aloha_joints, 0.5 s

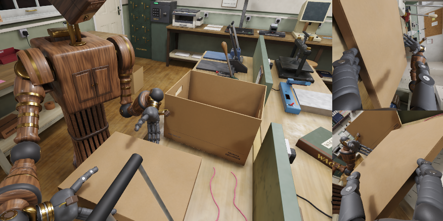R joints 46 23 59 90 -107 42, 656 -240 930, 1 94 -34, 87 -17 -46, 126, tips 0 -76 145, 23 74 147, 0 75 146, -23 75 146. L joints 6 -8 129 42 -88 120, 531 42 924, 55 -73 -40, -8 -53 85, 126, tips 0 76 145, 23 -75 146, 0 -75 147, -23 -75 146. Torso joints 635. Camera 1058 -345 1506, -59 58 -56, 68 73 3
[0.112, -0.139, 2.253, 0.726, -1.535, 2.086, 1.00, 0.000, 0.076, 0.145, 0.023, -0.075, 0.146, 0.000, -0.075, 0.147, -0.023, -0.075, 0.146, 0.801, 0.408, 1.031, 1.575, -1.860, 0.726, 1.00, 0.000, -0.076, 0.145, 0.023, 0.074, 0.147, 0.000, 0.075, 0.146, -0.023, 0.075, 0.146, 0.635]

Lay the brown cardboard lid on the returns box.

[0.147, -0.146, 2.268, 0.729, -1.565, 2.117, 0.93, 0.000, 0.076, 0.145, 0.023, -0.070, 0.148, 0.000, -0.070, 0.148, -0.023, -0.070, 0.148, 0.816, 0.410, 1.053, 1.598, -1.873, 0.766, 0.93, 0.000, -0.075, 0.145, 0.023, 0.074, 0.147, 0.000, 0.068, 0.149, -0.023, 0.068, 0.148, 0.635]
